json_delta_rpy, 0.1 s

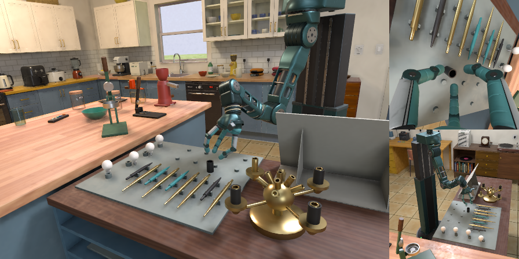R 549 -20 101, 48 -20 -85, 20 -92 33, 45, tips 0 -31 152, 27 16 152, -27 15 152. Base. Camera 1100 657 481, -54 -78 -31, -81 58 -6

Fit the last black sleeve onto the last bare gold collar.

{"arm": {"position": {"x": 1.0, "y": -3.6, "z": -0.8}, "rotation": {"roll": 2.7, "pitch": 3.1, "yaw": -4.9}}}
